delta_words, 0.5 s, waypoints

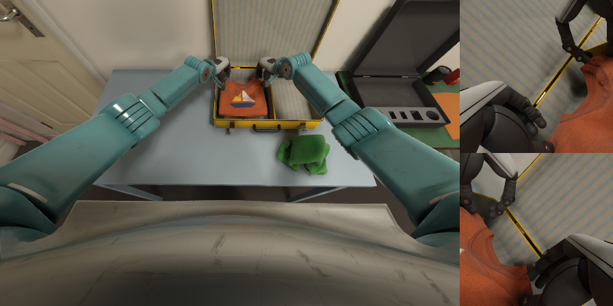R 137 490 576, -9 97 23, -36 -24 90, 20, tips 15 29 124, 21 64 125, 4 65 125. L -21 493 591, 14 94 31, -42 34 -84, 20, tips 15 -29 124, 22 -64 126, 4 -65 125. Base. Head 1 66. Camera 554, 0 91 41, 100 0 0

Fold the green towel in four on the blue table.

R right 6 up 43 near 12 tipnear 1 ccw 3 tipright 1 close 1t500499500i500500500m500500501 L left 7 up 44 near 13 tipnear 1 cw 4 open 1t500500501i500500501m500500500 B500500500
